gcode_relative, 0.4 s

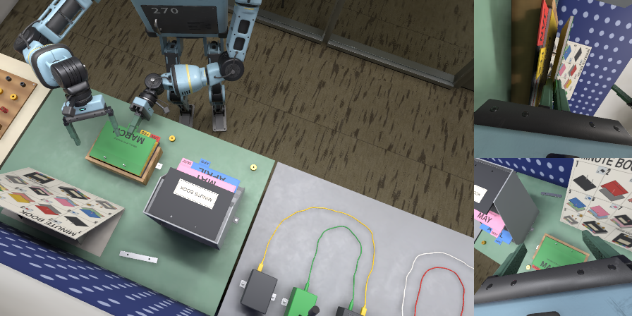R 593 -222 319, 57 15 -81, 26 -96 0, 110. L 476 -192 83, 92 -38 -10, 9 -4 100, 4. Base. Camera 996 189 1324, -32 2 -95, 0 100 2

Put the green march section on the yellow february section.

T2 G91 G1 X-0.5 Y0.7 Z0.5 A0.0 B0.0 C0.0 S15.0
